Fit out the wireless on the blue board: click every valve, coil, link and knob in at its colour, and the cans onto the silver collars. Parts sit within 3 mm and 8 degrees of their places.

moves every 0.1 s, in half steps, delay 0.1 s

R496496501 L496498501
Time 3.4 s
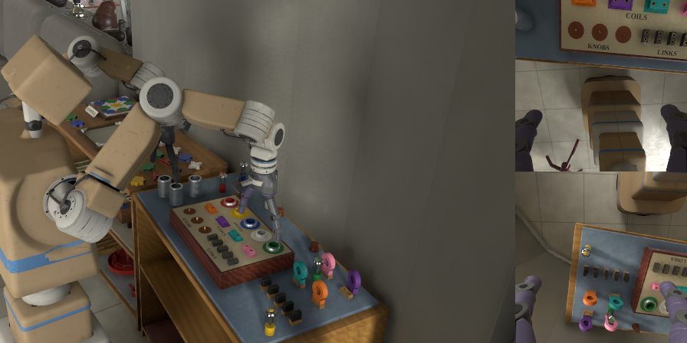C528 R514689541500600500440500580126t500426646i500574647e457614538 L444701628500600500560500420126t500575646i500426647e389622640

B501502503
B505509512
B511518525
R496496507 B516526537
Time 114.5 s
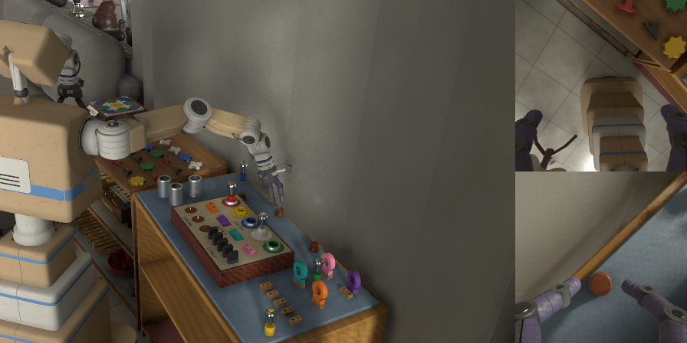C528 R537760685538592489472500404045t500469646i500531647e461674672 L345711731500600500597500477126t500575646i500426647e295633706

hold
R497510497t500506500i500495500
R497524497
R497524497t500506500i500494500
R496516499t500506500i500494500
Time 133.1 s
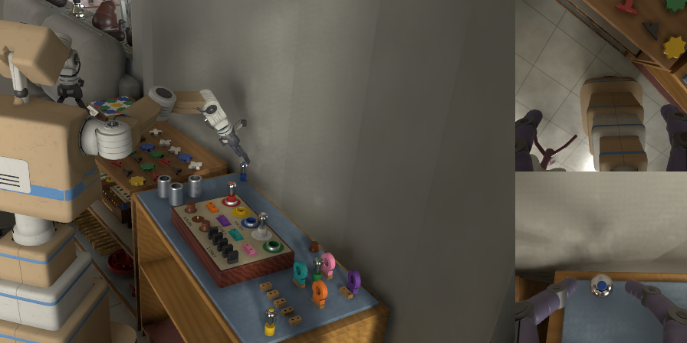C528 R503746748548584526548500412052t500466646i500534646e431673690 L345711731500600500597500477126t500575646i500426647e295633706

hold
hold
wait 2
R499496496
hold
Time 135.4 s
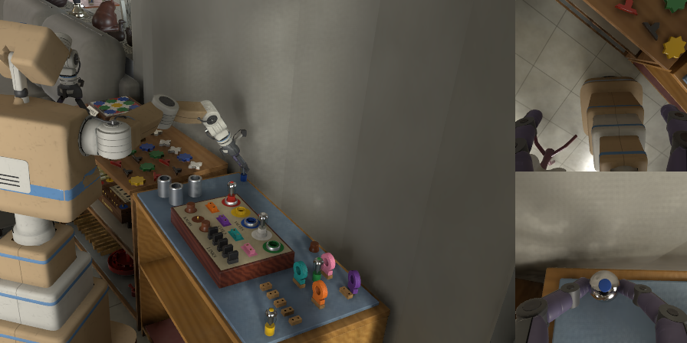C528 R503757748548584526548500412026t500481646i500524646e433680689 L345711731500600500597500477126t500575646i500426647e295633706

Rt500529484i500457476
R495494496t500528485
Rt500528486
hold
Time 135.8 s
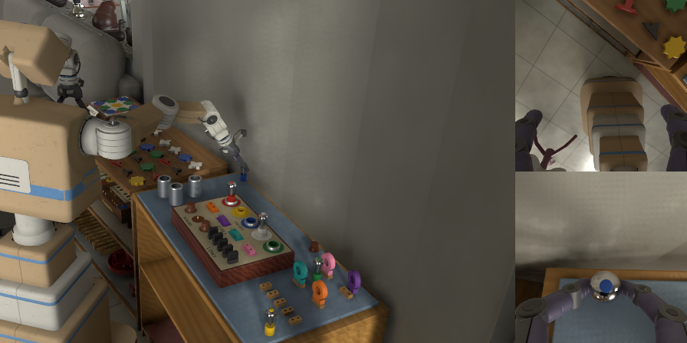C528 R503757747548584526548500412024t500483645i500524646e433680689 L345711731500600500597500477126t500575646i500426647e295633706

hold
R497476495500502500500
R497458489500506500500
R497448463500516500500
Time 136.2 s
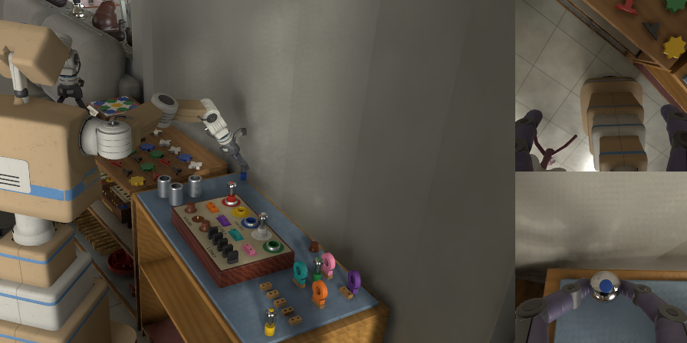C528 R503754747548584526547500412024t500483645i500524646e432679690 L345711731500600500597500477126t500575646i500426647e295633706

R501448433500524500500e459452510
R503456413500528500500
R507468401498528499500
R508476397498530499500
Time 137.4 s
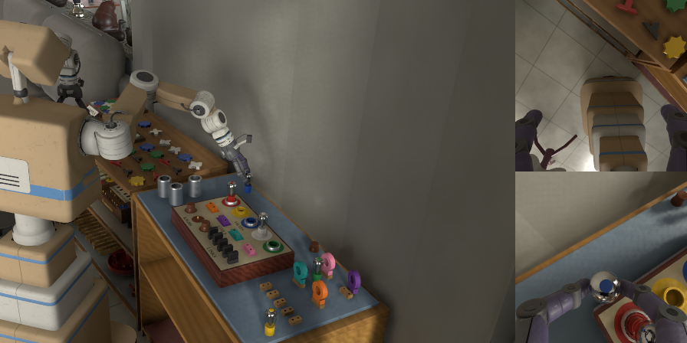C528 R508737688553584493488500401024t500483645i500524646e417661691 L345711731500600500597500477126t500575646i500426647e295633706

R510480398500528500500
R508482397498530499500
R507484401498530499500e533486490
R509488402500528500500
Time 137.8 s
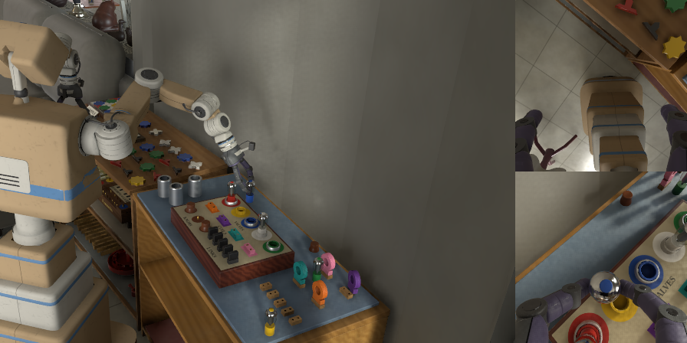C528 R510733663550585480464500407024t500483645i500524646e424657689 L345711731500600500597500477126t500575646i500426647e295633706

R509494408500526500500
R505504428497522501500
R502512450497516501500
R500508475500508500500
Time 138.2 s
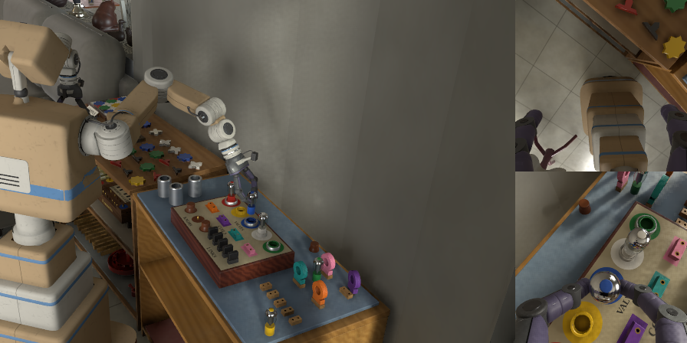C528 R512734648546585473450499413024t500483645i500524646e430656687 L345711731500600500597500477126t500575646i500426647e295633706

hold
hold
hold
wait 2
R500498500
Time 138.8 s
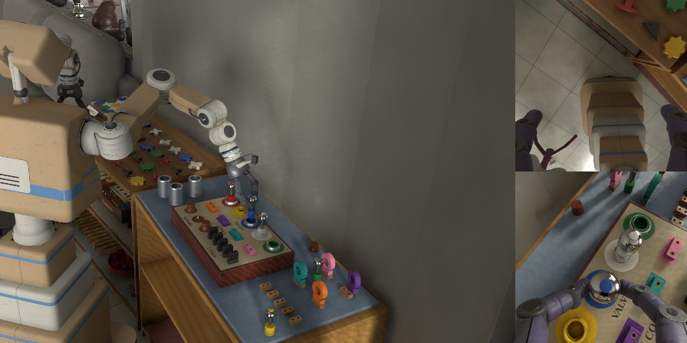C528 R512735647545585472448499415024t500483645i500524646e432657687 L345711731500600500597500477126t500575646i500426647e295633706

R499498502
hold
hold
hold
R497506497
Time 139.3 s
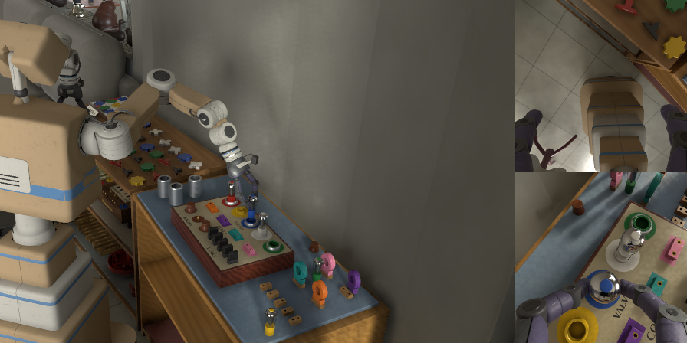C528 R512736647545585472448499414024t500483645i500524646e432658687 L345711731500600500597500477126t500575646i500426647e295633706

R497516497
R499522497
R499522497t500527486i500456475
R499524497
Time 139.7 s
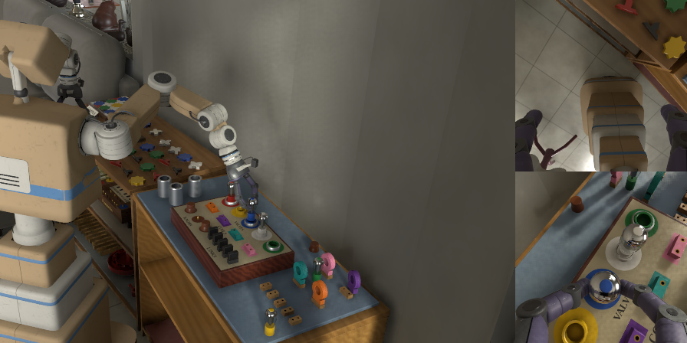C528 R512739647545585472448499414024t500483645i500524646e433660687 L345711731500600500597500477126t500575646i500426647e295633706

R499524497
R499524497
R499530497t500528485i500457477
R499532497
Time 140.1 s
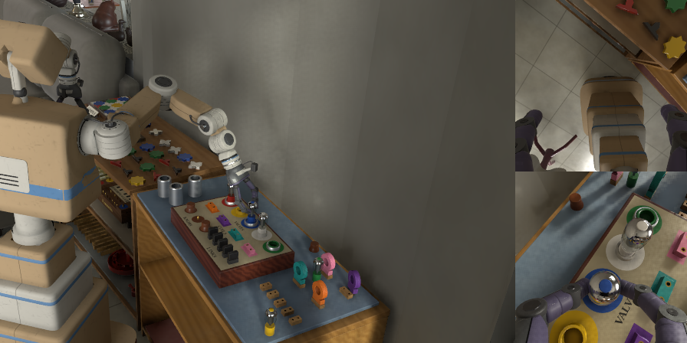C528 R512742647546584472448500414024t500482645i500523645e434663688 L345711731500600500597500477126t500575646i500426647e295633706

hold
hold
R498510499
R496494499
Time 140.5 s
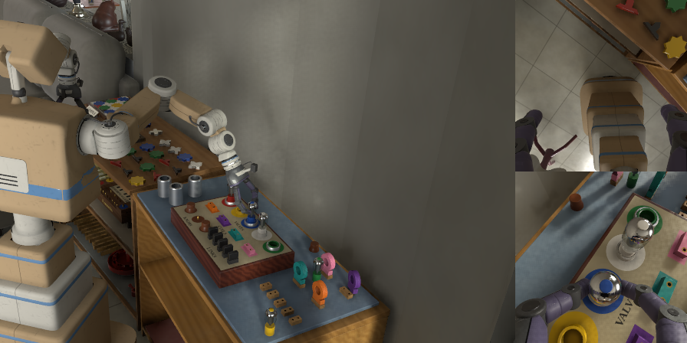C528 R512743647547584471448500414024t500483644i500524645e434664688 L344711731500600500597500477126t500575646i500426647e296633706

R496492499
R496492499
R496490499
hold
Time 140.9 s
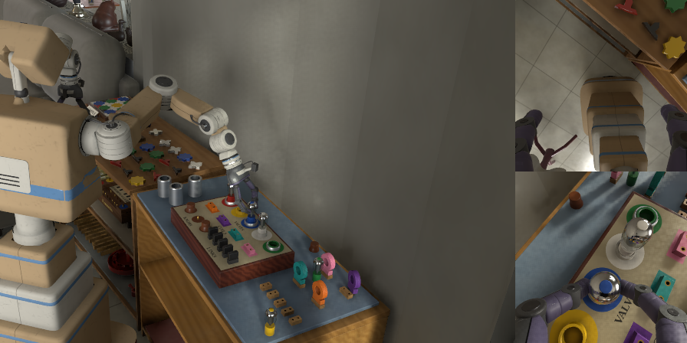C528 R512742647545585472448499414024t500482644i500524645e433663688 L345711731500600500597500477126t500575646i500426647e296633706

hold
R498494499t500522490i500466485
R498496499t500508498i500488497
R496492499t500499500i500501500
R498486499t500497500i500503500
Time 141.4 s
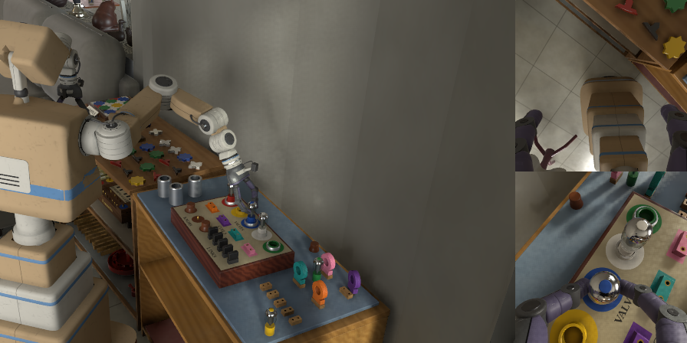C528 R512742647545585472448499415026t500481645i500524646e433662688 L345711731500600500597500477126t500575646i500426647e295633706

R498472499t500496499i500504499e494480498
R496458499t500485500i500510500e490470497
R497452497t500487501i500511500e491468495
R497452497i500505501e491472495
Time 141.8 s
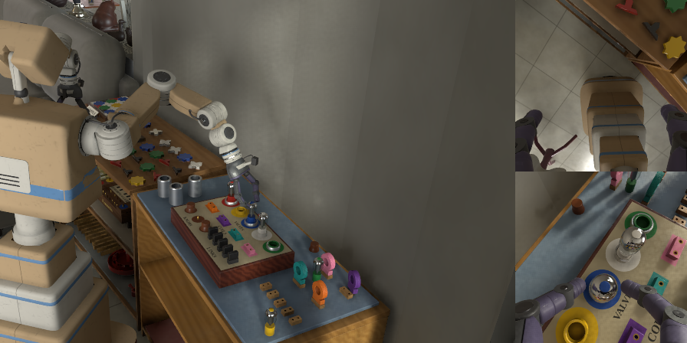C528 R512735647545585472448500414044t500471645i500532646e432658687 L345711731500600500597500477126t500575646i500426647e295633706

R499454497e491474495
R498458499e491476495
R498474499e494488498
Ri500499500e498496499
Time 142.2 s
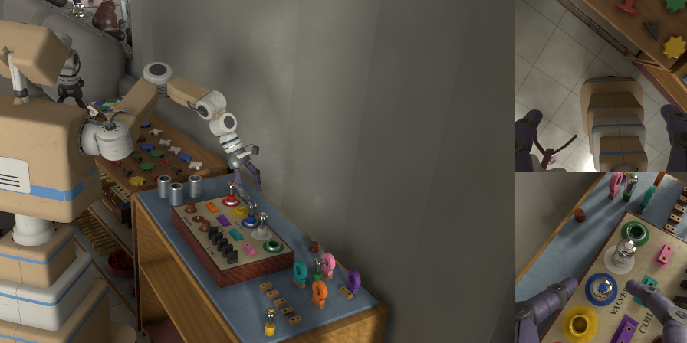C528 R512726647545585472448500414052t500466646i500535647e430651686 L345711731500600500597500477126t500575646i500426647e295633706

hold
hold
hold
B496496502
B488490506
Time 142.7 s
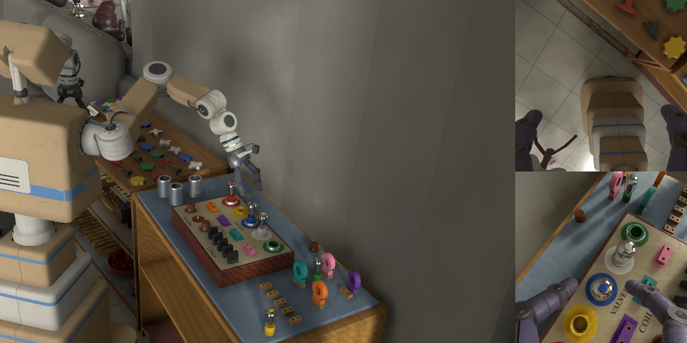C528 R512726647545585472448499414051t500466646i500534647e431651685 L345711731500600500597500477126t500575646i500426647e296633705

B479483510
B473477514
B466471517
B460466520
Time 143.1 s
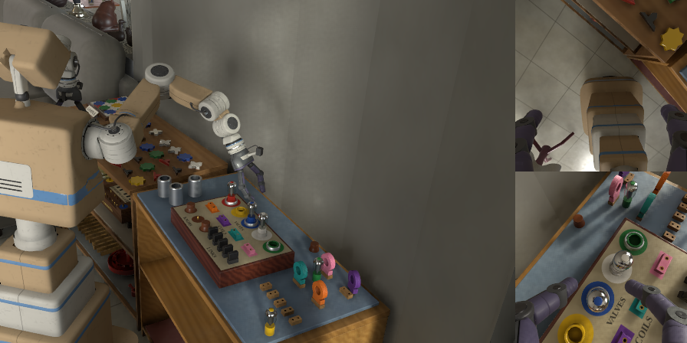C528 R516726642546585473451499413051t500466646i500534647e434651679 L347711721500600500598500480126t500575646i500426647e298633696

B457463522
B456462522
B456462522
B456463522
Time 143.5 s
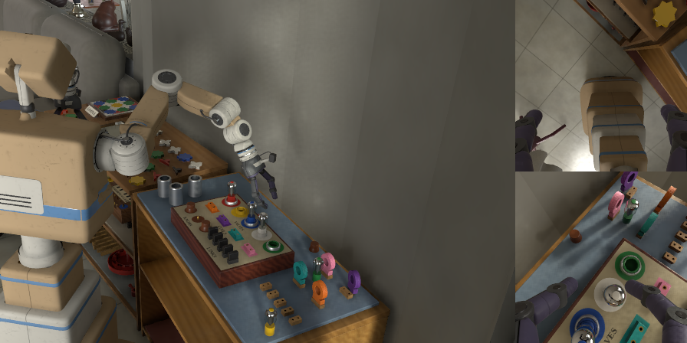C528 R528726631548585477457499410051t500466646i500534647e444651659 L353711698500600500599500487126t500575646i500426647e307633665

B460466520
B464469518
B470474515
B477481511
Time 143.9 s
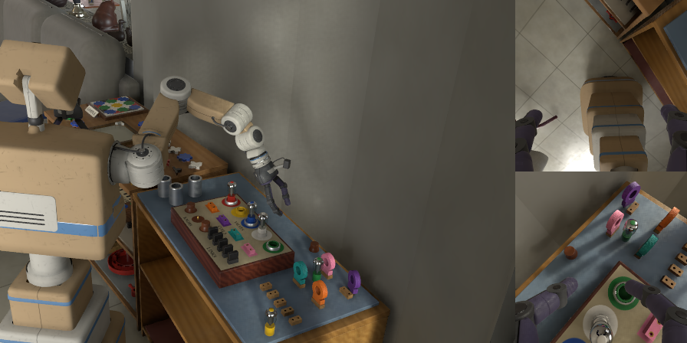C528 R536726624549585479462499408051t500466646i500534647e450651649 L359711681500600500600500493126t500575646i500426647e313633649

B485488507
hold
hold
hold
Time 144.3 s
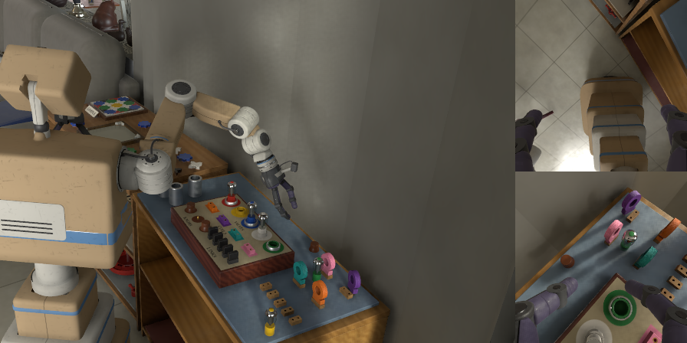C528 R541727620549585481464499407051t500466646i500534647e453651644 L362711673500600500600500495126t500575646i500426647e317633641

hold
hold
hold
hold
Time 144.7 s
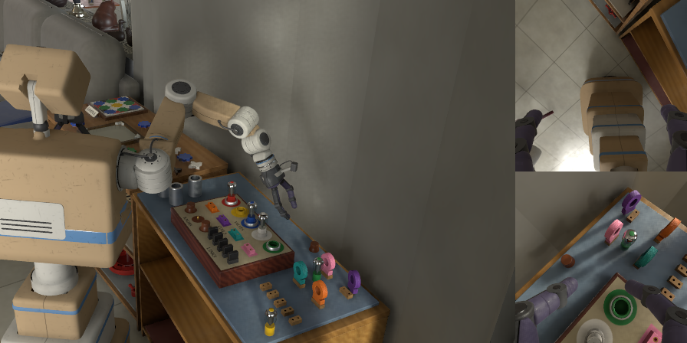C528 R541727620549585481464499407051t500466646i500534647e454651644 L362711673500600500600500495126t500575646i500426647e317633641

hold
R495496471501506503500
R489498442503514505500
R486504420504518508500
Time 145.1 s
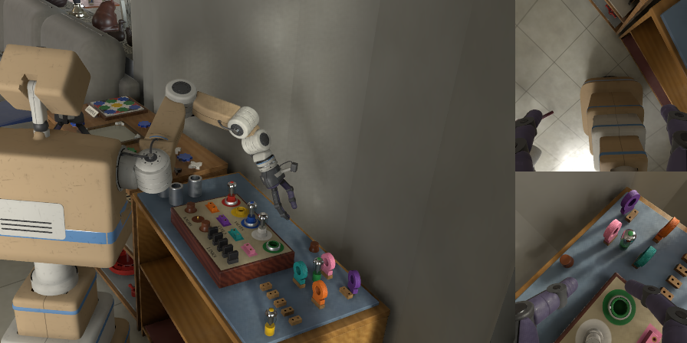C528 R540727616547586479461499408051t500466646i500534647e456650643 L362711674500600500600500495126t500575646i500426647e317633641

R485512409505522510500
R485516405505522510500
R484520402505522510500e563488474
R485518405506522508500
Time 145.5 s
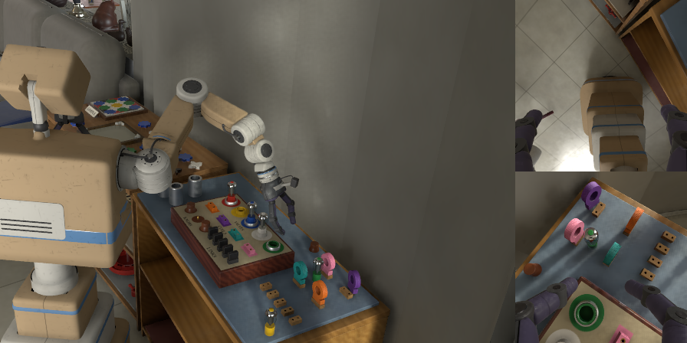C528 R537730599539589476449500414051t500466646i500534647e464648640 L362711673500600500600500495126t500575646i500426647e317633641

R483518404508524509500
R485518405508524509500
R485520405506522508500
R484520402506522508500
